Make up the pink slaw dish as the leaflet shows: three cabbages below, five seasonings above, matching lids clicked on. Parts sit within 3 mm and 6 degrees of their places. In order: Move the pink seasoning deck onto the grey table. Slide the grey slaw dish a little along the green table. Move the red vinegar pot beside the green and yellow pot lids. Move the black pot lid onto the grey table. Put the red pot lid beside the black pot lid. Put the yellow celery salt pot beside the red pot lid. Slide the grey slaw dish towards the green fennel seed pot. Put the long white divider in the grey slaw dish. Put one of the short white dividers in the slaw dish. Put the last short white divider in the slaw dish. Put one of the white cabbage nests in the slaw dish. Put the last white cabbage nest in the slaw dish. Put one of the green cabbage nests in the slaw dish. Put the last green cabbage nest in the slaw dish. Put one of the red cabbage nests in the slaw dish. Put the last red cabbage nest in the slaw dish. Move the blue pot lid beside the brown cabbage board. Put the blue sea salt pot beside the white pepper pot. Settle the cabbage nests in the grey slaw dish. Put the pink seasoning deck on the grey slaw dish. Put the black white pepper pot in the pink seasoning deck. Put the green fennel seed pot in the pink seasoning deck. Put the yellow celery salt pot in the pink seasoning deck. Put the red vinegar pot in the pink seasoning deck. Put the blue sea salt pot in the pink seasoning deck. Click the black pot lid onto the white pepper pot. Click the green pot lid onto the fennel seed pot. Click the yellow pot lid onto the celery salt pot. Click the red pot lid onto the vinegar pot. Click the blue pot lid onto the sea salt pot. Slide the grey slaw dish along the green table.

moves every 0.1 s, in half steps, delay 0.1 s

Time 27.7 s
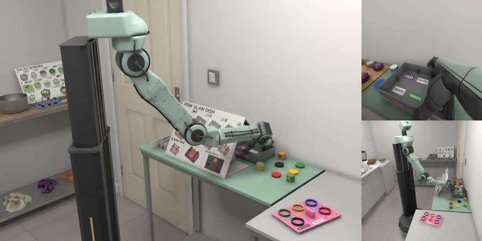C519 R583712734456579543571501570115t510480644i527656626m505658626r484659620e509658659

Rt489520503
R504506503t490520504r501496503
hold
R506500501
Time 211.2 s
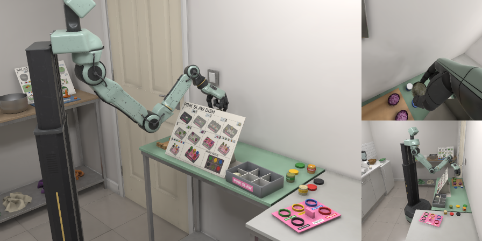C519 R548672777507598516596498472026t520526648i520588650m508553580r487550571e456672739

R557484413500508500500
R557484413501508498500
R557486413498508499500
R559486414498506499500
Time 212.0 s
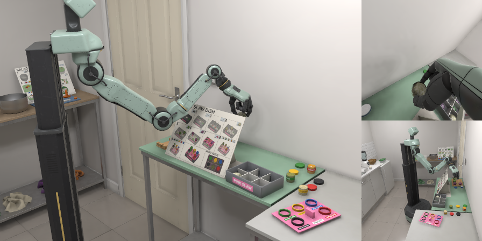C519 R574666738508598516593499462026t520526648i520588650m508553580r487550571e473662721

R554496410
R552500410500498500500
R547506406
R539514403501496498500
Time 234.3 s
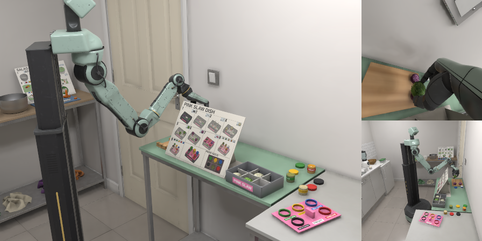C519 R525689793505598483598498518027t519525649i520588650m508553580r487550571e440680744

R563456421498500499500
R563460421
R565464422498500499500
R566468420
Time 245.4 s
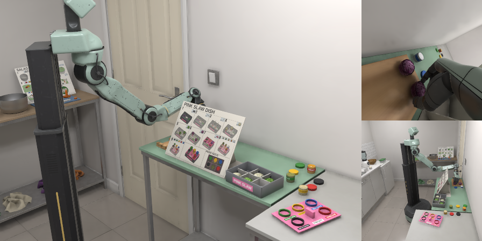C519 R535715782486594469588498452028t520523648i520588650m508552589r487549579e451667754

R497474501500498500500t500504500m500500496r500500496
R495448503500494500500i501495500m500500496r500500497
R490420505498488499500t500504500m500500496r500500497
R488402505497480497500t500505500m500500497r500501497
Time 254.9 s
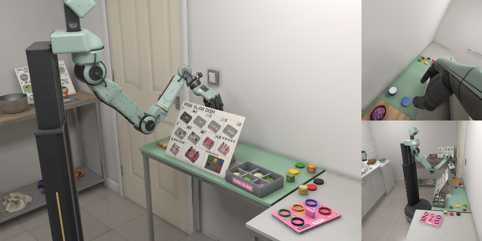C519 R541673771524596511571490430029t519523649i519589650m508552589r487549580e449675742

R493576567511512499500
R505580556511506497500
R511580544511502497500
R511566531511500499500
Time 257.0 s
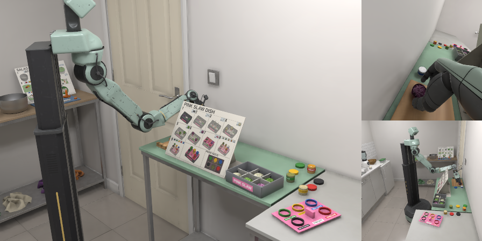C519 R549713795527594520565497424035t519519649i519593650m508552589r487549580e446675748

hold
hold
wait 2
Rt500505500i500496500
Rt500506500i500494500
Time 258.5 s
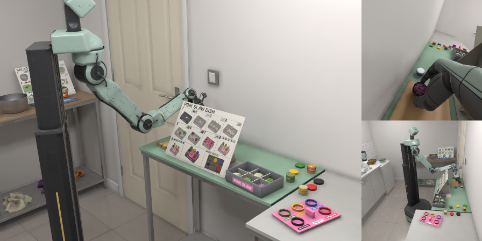C519 R546707794528594521565497424027t519524649i519588650m508553583r487549574e445676747

R462404480498490499500r500501498
R476410469498482499500
R501424456500472500500
R522442444502466501500
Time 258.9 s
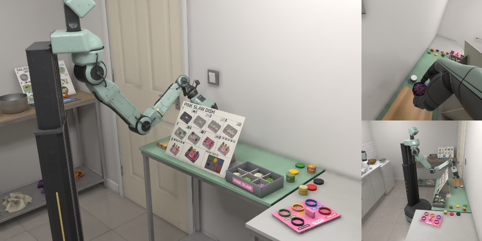C519 R539686790527594523571496430027t519524649i519588650m508553581r487549572e443678745

R534458440501464503500
R542468440502464501500
R548476442502464501500
R553482439500464500500
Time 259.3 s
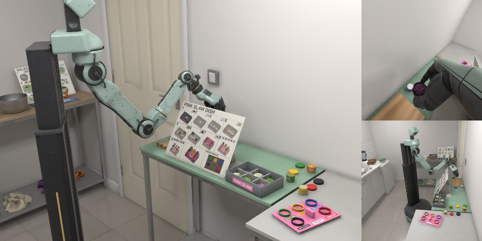C519 R545676777519593530588498452027t519524649i519588650m508553581r487550571e448679736

R558488437502464501500
R561494435502464501500
R563494434502464501500
R566496433502466501500
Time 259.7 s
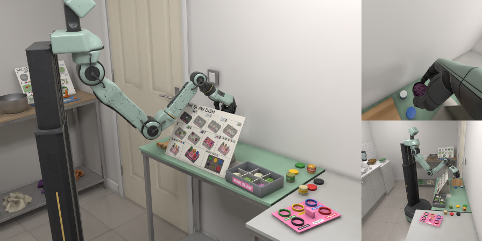C519 R557673764509594534598499479027t519524649i519588650m508553581r487550571e458675725

R569498428502466501500
R569500423502466501500
R569500423502466501500
R565502422502470501500
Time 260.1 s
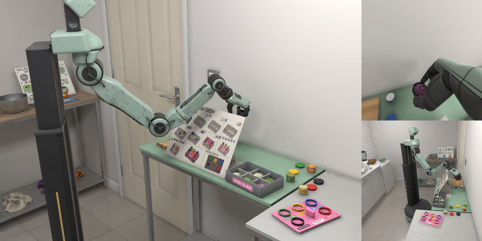C519 R571673748498593536600500506027t519524649i519588650m508553581r487550571e470666712

R558504424501476498500
R552508424501478498500
R545514418500484500500
R538520407500490500500
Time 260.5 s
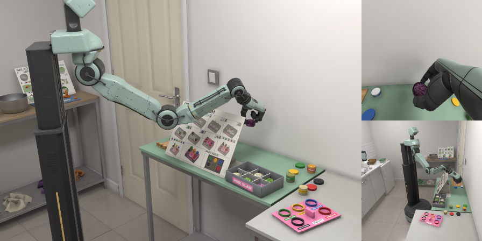C519 R584674731490593535596500528027t519524649i519588650m508553581r487550571e482652701

R525528401501498498500
R509536400499506497500
R491544405499516497500
R476550410499522497500
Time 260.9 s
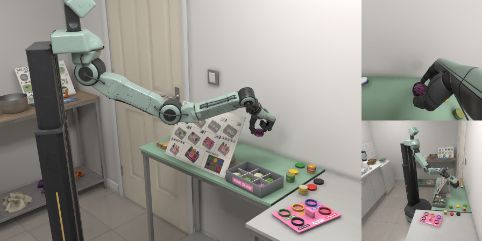C519 R589679709489593535595500531027t519524649i519588650m508553581r487550571e485645689

R464554417498528499500
R455556423498532499500
R447554430499534497500
R444550438498534499500
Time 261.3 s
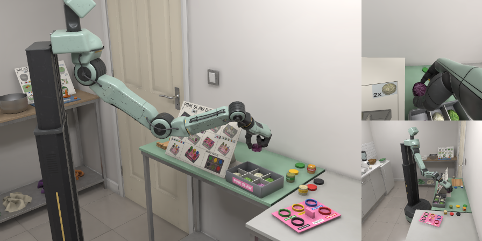C519 R582691690498593536599499510027t519524649i519588650m508553581r487550571e473660683

R451540455498528499500
R465528472498520499500
R483514486
R497504495499502502500
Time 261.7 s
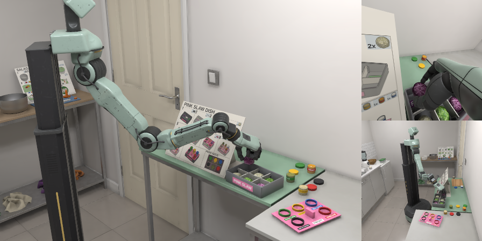C519 R572700679507594534599497489027t519524649i519588650m508553581r487550571e459674683

hold
hold
R499500502
hold
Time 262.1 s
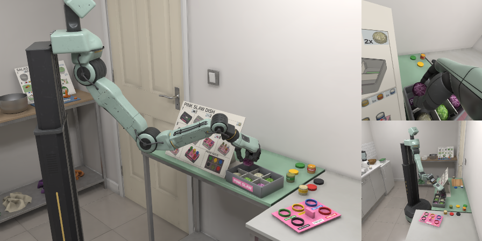C519 R572700678507594534599497488027t519524649i519588650m508553581r487550571e459675683

hold
hold
R502512501
R503524499
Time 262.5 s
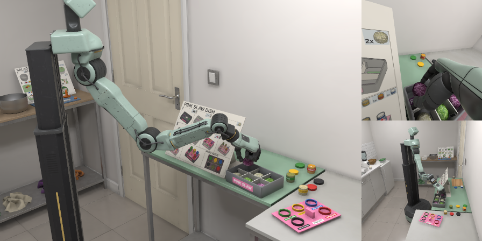C519 R572701679507594534599497488027t519524649i519588650m508553581r487550571e459675683

R500530500
R500528500
R500524500
R500520500
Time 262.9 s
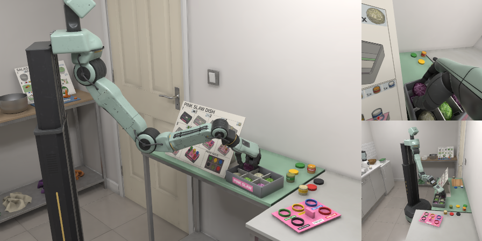C519 R572708679506594534599498488027t519524649i519588650m508553581r487550571e458676684

R500512500
hold
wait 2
R500500500t500503500i500498500
R500502500t500499500i500499500
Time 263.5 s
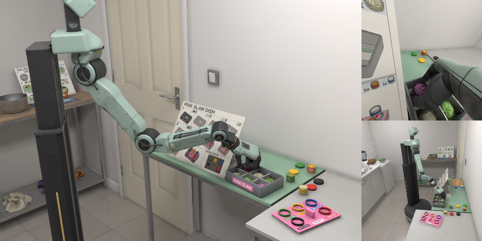C519 R572709679507594534599497488027t519524649i519588650m508553581r487550571e458676684

Ri500501500
Rt500499500
Ri500501500
R500496500
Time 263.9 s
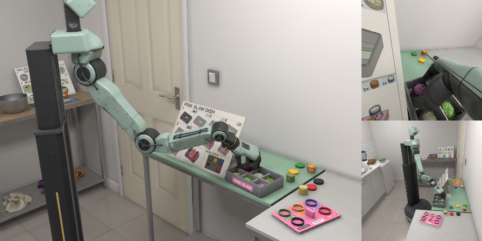C519 R572710679506594534599498488030t519522649i519589650m508553581r487550571e458676684

R500476500i500501500
R501450498
R506422496500502500500
R509404492m500500503r500499503
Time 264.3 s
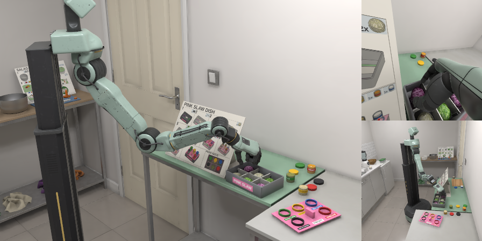C519 R572702678507594534599497487030t519522649i519590650m508553581r487550571e459675684

R511396491502504501500m500500506r500499505
R511396491504506501500m500500507r500499506
R507396498506508502500r500500505
R499396508506512502500m499500503
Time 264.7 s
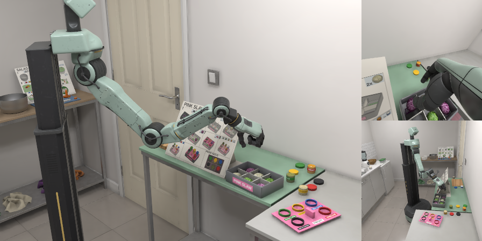C519 R575679676508593535599498483030t519522649i519590650m508552587r487548577e466668681

R488402525506518502500
R476408543506522502500r500500501
R468418559506524500500m500500501
R465430571506526500500
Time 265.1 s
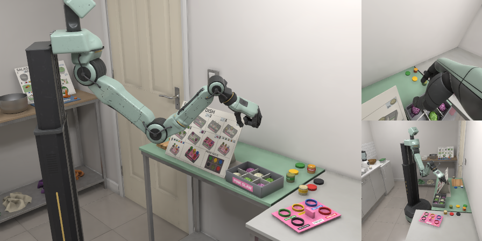C519 R571657683514591538595499468030t519522649i519590650m508552589r487549579e471664683

R464444581507528498500
R463456589507530498500
R465472596505532497500
R470484602505532497500
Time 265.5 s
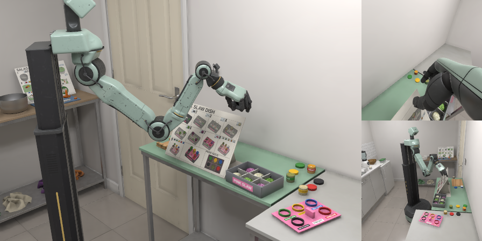C519 R564645701525589538585499447030t519522649i519590650m508552589r487549580e471666695

R472496607506534496500
R474506607504534495500
R474514607502532494500
R476520608502532494500
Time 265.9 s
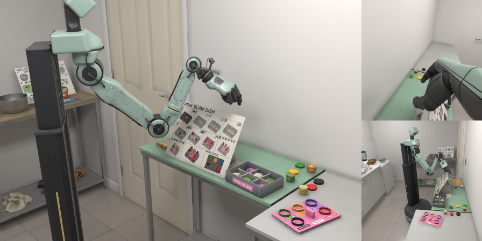C519 R558644724539586533568498427030t519522649i519591650m508552589r487549580e468669714

R476526608502534494500
R477530606502534494500
R477534604500532494500
R478538602499532491500
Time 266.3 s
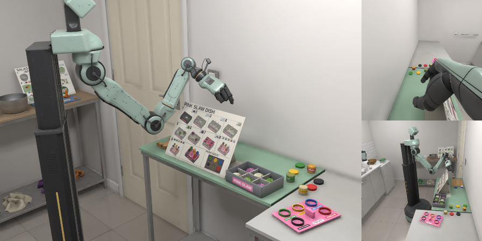C519 R554650747551583523546496411030t519522649i519591650m508552589r487549580e459672733

R479544598501534492500
R481554593501534492500
R484568581501532492500
R487582567502532492500
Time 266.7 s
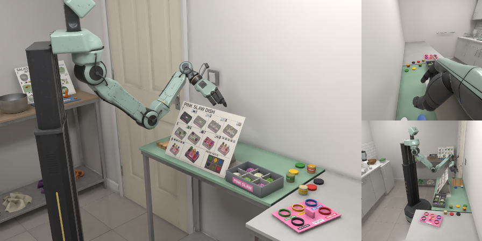C519 R550661768560579508521493402030t519522649i519591650m508552589r487549580e452670747

R488592544502532494500
R490600524504530495500
R491604508504528495500
R491604495504526495500
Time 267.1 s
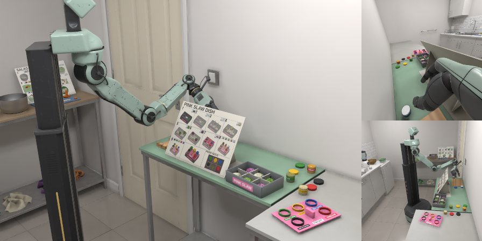C519 R548682776565576493496494400030t519522649i519591650m508552589r487549580e449668754

R489600488506526496500
R488594484505526497500
R490574484504522499500
R493550489503514499500
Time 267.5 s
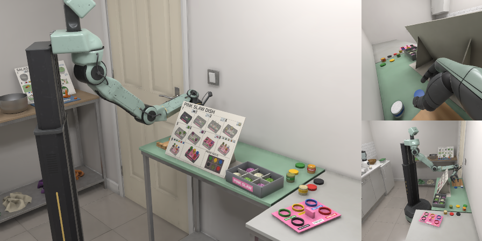C519 R545704773565574481476497403030t519522649i519591650m508552589r487549580e450667755

R496524494502506501500
hold
R500498500
hold
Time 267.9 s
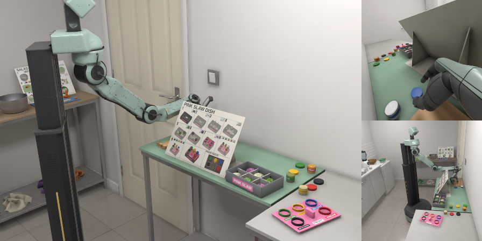C519 R545708772564574479471498404030t519522649i519591650m508552589r487549580e451666756

hold
hold
R500500500
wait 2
R512510489t500498500i500501500
R524522478
R524532476
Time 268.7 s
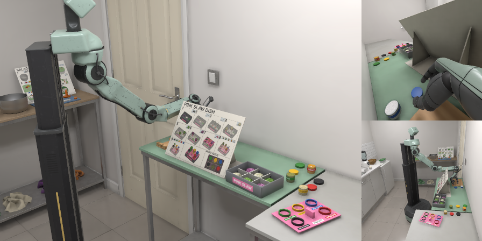C519 R546709771564574479471498404030t519522649i519591650m508552589r487549580e452666755

R518540483
R509540490
R503532497500500500500
R500516500
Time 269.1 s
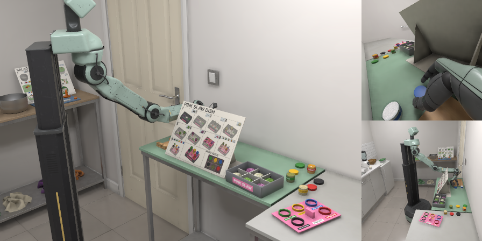C519 R550718767564574479471498404032t519521649i519591650m508552590r487549580e455664754

R500504500
hold
hold
R500502500502498501500t499504500i500496500
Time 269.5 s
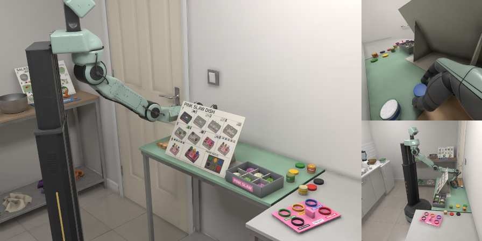C519 R550719767564574479471498404032t520521649i519591650m508552590r487549580e455663755

R501502498503496499500t499507500i500493500
Rt499506500i501490500
R498498499i500495500
R498480508t499500500i500499500
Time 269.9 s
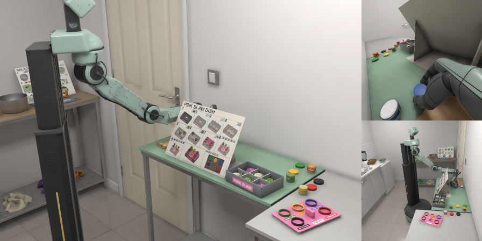C519 R550719767565574481473500404024t520526649i520585650m508552589r487549580e454665753

R491462516500498500500t500505499i500496499m500500498r500500499
R466464535500490500500t501507499i501494499m500500496r500500496
R437480551500480500500t501508499i501493499
R422492559500476500500m500500496r500500496
